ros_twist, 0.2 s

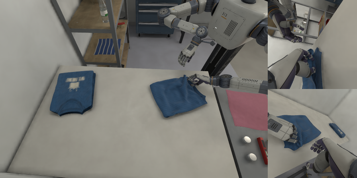R 395 3 897, 4 8 -100, 98 19 5, 47, tips 15 16 124, 21 78 126, 4 78 125, -12 78 121, -28 80 109. L 446 136 817, 66 -19 -73, -6 95 -29, 6, tips 14 -40 123, 21 -78 125, 6 -44 73, -10 -41 64, -21 -39 58. Base. Camera 1064 439 1641, -24 -48 -84, -88 48 -2

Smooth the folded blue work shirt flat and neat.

right_twist: {linear: {x: -0.002, y: 0.000, z: 0.001}, angular: {x: 0.00, y: 0.00, z: 0.00}}
right_gripper: {position: 0.047}
right_thumb: {thumb_x: 0.000, thumb_y: 0.000, thumb_z: 0.000}
right_index: {index_x: 0.000, index_y: 0.000, index_z: 0.000}
right_middle: {middle_x: 0.000, middle_y: 0.000, middle_z: 0.000}
right_ring: {ring_x: 0.000, ring_y: 0.000, ring_z: 0.000}
right_little: {little_x: 0.000, little_y: 0.000, little_z: 0.000}
left_twist: {linear: {x: 0.001, y: 0.001, z: -0.006}, angular: {x: 0.10, y: 0.00, z: 0.20}}
left_gripper: {position: 0.007}
left_thumb: {thumb_x: 0.000, thumb_y: 0.000, thumb_z: 0.000}
left_index: {index_x: 0.000, index_y: 0.000, index_z: 0.000}
left_middle: {middle_x: 0.000, middle_y: 0.000, middle_z: 0.000}
left_ring: {ring_x: 0.000, ring_y: 0.000, ring_z: 0.000}
left_little: {little_x: 0.000, little_y: 0.000, little_z: 0.000}
cmd_vel: {linear: {x: 0.000, y: 0.000}, angular: {z: 0.00}}
